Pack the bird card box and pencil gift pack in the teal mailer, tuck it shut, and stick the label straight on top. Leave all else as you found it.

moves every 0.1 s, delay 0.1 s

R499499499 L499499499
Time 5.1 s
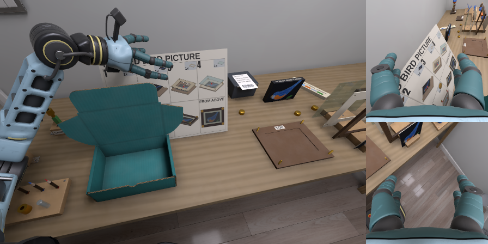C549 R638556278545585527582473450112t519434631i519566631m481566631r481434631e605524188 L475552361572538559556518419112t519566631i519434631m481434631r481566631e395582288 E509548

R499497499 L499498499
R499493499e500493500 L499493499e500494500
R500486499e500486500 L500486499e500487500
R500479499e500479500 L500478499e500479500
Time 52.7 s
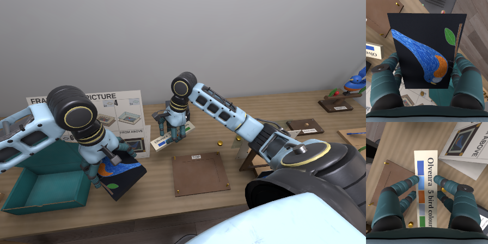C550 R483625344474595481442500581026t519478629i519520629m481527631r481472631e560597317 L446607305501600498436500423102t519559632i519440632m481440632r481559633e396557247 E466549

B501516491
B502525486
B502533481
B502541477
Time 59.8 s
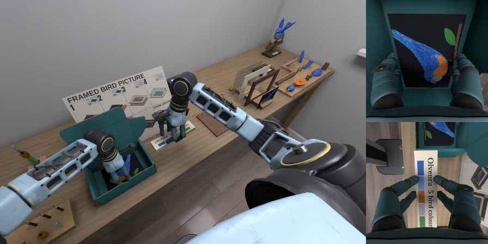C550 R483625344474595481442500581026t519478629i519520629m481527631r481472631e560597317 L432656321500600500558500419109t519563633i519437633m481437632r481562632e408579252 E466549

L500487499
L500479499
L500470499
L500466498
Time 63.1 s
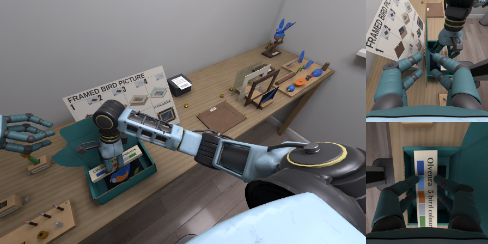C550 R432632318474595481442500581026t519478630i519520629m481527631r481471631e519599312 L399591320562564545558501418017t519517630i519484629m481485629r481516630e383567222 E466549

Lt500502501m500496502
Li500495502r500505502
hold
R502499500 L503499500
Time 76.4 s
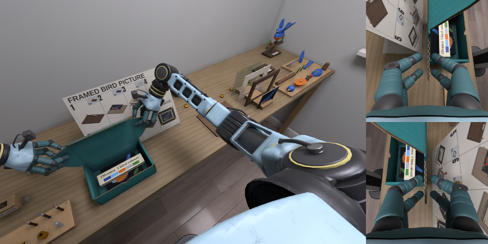C550 R453621358448577465443499582010t519487631i519514631m481514631r481486631e536591324 L394621318551578537557502418014t518514631i519484630m481485631r481517630e384570222 E466549

R502500497500506501500t500505500i500495500m500495500r500504500 L502499497501494500500t500496500i500503501m500504500r500497501
R503499495500512501500t500505500i500495500m500495500r500504500 L504499495501487500500t500496500i500503501m500504500r500497501
R504499493500519501500t500505500i500495500m500495500r500504500 L506499493500480500500t500496500i500504500m500504500r500496500
R504499491500524500500t500500499i500499500m500500499r500504501 L507500492500474500500t500496500i500505500m500504500r500495500
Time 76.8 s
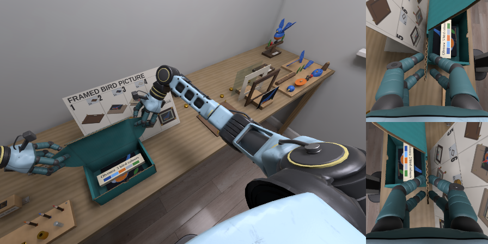C550 R453622357444577470450498587000t519492632i519509631m481509632r481490631e538593323 L395621317547578542565503424006t518509631i519487631m481489631r481513631e383571219 E466549

R504499490500528500500t500500499m500500499r500504500 L508499492500472499500t500495500i500505500m500499500r500495500
R504500489499529500500t500503499i500497499m500496499r500501500 L509500493500471499500t500501500i500505500r500495500e494492476
R503500489499530501500t500507498i500493497m500489496r500504497 L510500493500470499500i500502500r500495500
R501500489499530501500t500510496i500489495m500483493r500508495 L510500494500470499500t500496499i500503499m500507498r500498499
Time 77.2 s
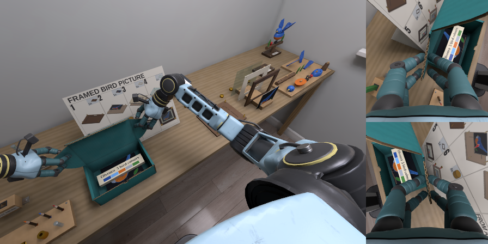C550 R454622355437577491484498599000t519491632i519507631m481511632r481494630e548601317 L397621315528578556588502452001t518509631i519492631m481485632r481507631e380568208 E466549

R500499489499530500500t500512495i500487494m500481492r500510495 L511499495500470498500t500492497i500506497m500513495r500494497
R499499489498530500500 L512499497500470498500t500489496i500511495m500518493r500491495
R499499489498530500500m500484492 L512500498500470498500t500489495i500512494r500491495
R498500488499531501500 L513500498501469499500m500514494
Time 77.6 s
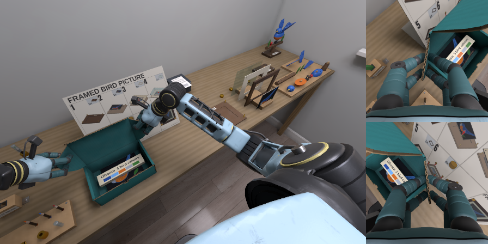C550 R454622352438578512519499598000t518492632i519506631m481509632r481495630e551605311 L400621314509578562599501484000t518507631i519493631m481489631r481503629e380567205 E466549

R497501486500531501500 L514500498502469500500
R496501484501531502500 L516501498503469501500
R495502482503530503500 L518502498505469502500
R496504481505529505500 L520504497508470503500e510522519
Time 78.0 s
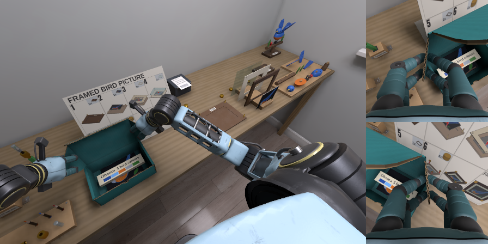C550 R453622348445576534552499586000t519493631i519507631m481509631r481495630e549610304 L404622313486576563598502519000t518506631i519492631m481489631r481503629e381572209 E466549

R497507479507528507500 L521507496511472504500e514529518
R499510477510525510500 L521511493515476505500e520540510
R501514476513521513500 L521515490518480507500e526550500
R505520476517514515500e524510460 L520520486521486510500t500493497i500514493m500512495r500491495e529552487
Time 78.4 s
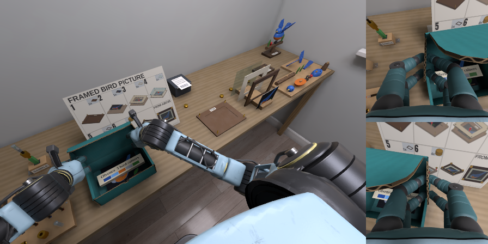C550 R453624343451568555573498568000t519494631i519508632m481509631r481494630e548614296 L409624312465567566590502545000t519505630i519490631m481490631r481504629e385579213 E466549

R508524477520508515500t500508497i500485493m500484493r500511495e533505462 L518525484522492513500e533552474
R510527479521501513500 L514527483520499515500e535548463
R510528483521496510500 L510527484516503516500e537541458
R508524488517493506500 L506523487511505514500e530529463
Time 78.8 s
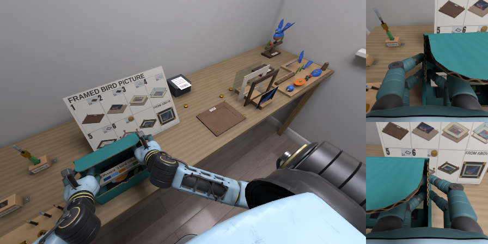C549 R456629337447544573580497560000t519495631i519509631m481508632r481494630e557617284 L413630308451543576585502553000t519504630i519490630m481490631r481505629e394596206 E466549

R506519492512493502500 L503518492506505511500e521517474
R503513495t500507497r500513493 L501512496e511509486
Lt500495498i500515494m500510496r500488494
R500507499500499498500
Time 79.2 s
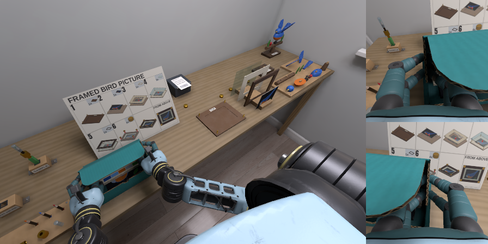C549 R458633335441530575577493564000t519495631i519509631m481507632r481493631e565616279 L415634305451530582587508549000t519504630i519490630m481492630r481506630e402604196 E466549

hold
Lm500508496r500486492
hold
L500500500500500500500
hold
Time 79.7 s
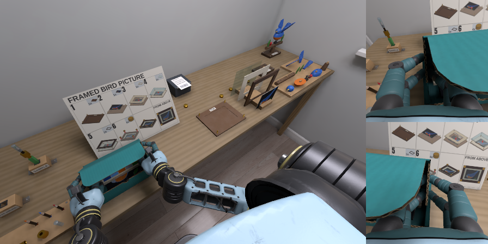C549 R458634335441530575577492564000t519495631i519509632m481507631r481493631e565615279 L415634305451529582587508549000t519504630i519490630m481492630r481506630e403604196 E466549

hold
hold
Rt499506497m500486493 L500500500500500500500e501499500
Le501500499
Le500500501
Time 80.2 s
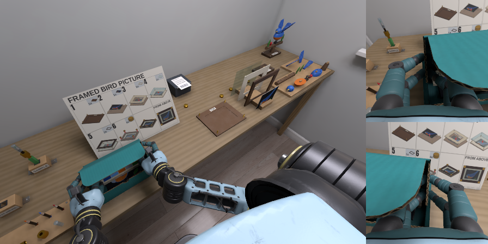C549 R458633335441530575577492564000t519495631i519509632m481507631r481493631e565615279 L415633305451528583587507549000t519504630i519490631m481491630r481506630e403604195 E466549

R499505499 Le499499501
Le498498502
L500502500498500500500t500497499i500508498m500504499r500493497
Rt499505498r500514492 L499504500496500501500t500501500i500501500m500501500r500501500
L499504500t500502500i500498500m500498500r500502500
